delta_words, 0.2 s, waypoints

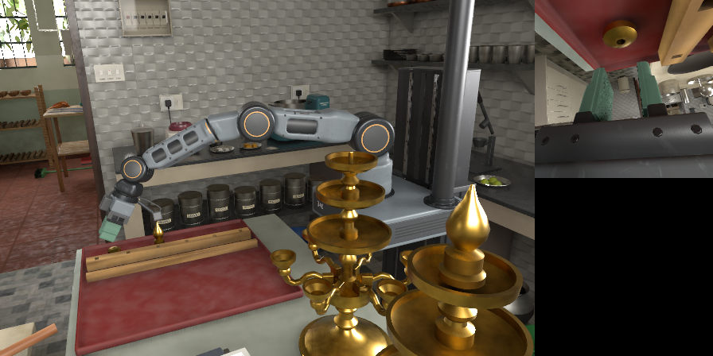R -442 465 1008, -46 85 -26, 39 -7 -92, 30. Base. Camera 528, -1 31 95, 100 3 0

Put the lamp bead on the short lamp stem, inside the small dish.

R right 3 near 6 tipaway 4 ccw 1 open 18 B500500500
